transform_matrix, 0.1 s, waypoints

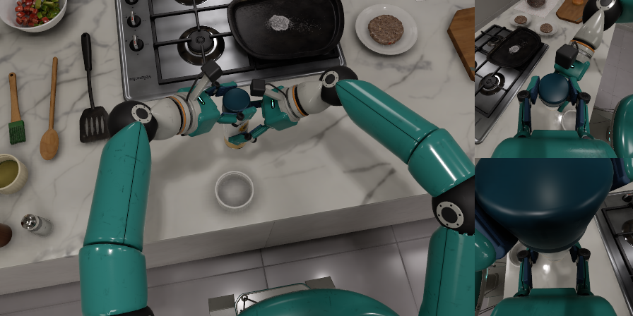R 566 82 162, 8 79 -60, 99 -11 -1, 51. L 568 76 266, 35 -75 -56, -91 -42 -1, 51. Camera 200 142 954, 35 -6 -94, -17 -98 0
right matrix: 0.071 0.994 0.080 0.566 0.599 -0.107 0.794 0.082 0.798 -0.008 -0.603 0.162; gripper: 0.051
left matrix: 0.232 -0.906 0.353 0.568 -0.512 -0.423 -0.747 0.076 0.827 -0.008 -0.562 0.266; gripper: 0.051

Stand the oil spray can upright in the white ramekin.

right matrix: 0.069 0.994 0.084 0.566 0.599 -0.109 0.793 0.082 0.798 -0.005 -0.603 0.161; gripper: 0.041
left matrix: 0.244 -0.906 0.347 0.568 -0.511 -0.424 -0.748 0.077 0.825 0.005 -0.566 0.268; gripper: 0.042
